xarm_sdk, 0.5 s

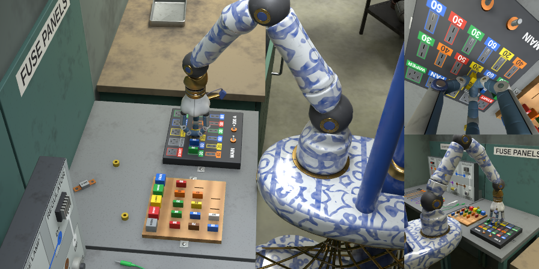R 440 -95 57, 0 0 -100, -13 99 0, 3, tips 0 -11 145, 5 7 143, -5 7 143. Base. Camera 181 1155 1212, 14 -72 -68, -98 -20 1
arm.set_servo_cartesian([439.9, -95.2, 56.9, 179.9, 0.1, -172.7])
arm.set_gripper_position(18)
arm.move_thumb(0.0, -10.9, 145.2)
arm.move_index(4.7, 7.3, 143.0)
arm.move_middle(-5.1, 7.2, 142.8)
base.move(0.0, 0.0, 0.0)

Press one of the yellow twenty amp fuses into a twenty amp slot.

arm.set_servo_cartesian([439.9, -95.2, 38.0, 179.8, 0.0, -172.7])
arm.set_gripper_position(248)
arm.move_thumb(0.0, 22.3, 119.0)
arm.move_index(-27.9, -16.2, 105.1)
arm.move_middle(27.5, -16.3, 106.0)
base.move(-0.1, 0.2, 0.0)
